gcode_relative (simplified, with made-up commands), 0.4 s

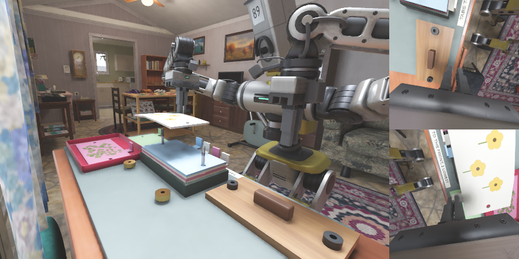R 370 -162 157, 12 11 -99, 99 -1 12, 4. L 355 212 144, 0 0 -100, -100 -1 0, 12. Base. Camera 745 400 255, -59 -77 -24, -79 61 2

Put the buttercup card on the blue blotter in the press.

T1 G91 G1 X11.1 Y67.4 Z-2.5 A0.0 B0.0 C0.0 S0.1
